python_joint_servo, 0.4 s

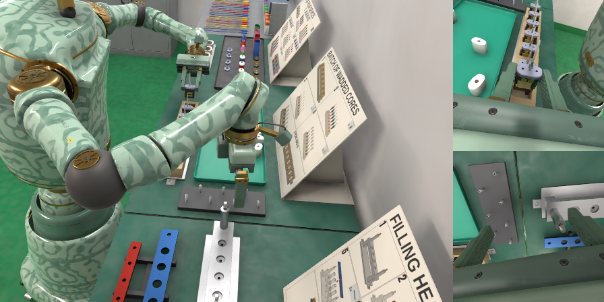R joints 105 63 -79 101 139 -128 84, 508 -355 148, 0 0 -100, 0 -100 0, 110. L joints 70 72 -69 117 -58 65 -96, 409 165 107, -13 -90 -42, -99 14 0, 35. Torso joints 227. Base. Camera 411 -941 678, 10 79 -60, 100 -8 5
right.servo_j([1.827, 1.097, -1.379, 1.758, 2.420, -2.230, 1.464])
right.gripper.move(0.110)
left.servo_j([1.220, 1.256, -1.202, 2.045, -1.018, 1.137, -1.673])
left.gripper.move(0.035)
torso.move(0.227)
base.move(0.000, 0.000, 0.000)

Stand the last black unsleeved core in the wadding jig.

left.servo_j([1.208, 1.253, -1.206, 2.038, -1.014, 1.135, -1.689])
left.gripper.move(0.028)
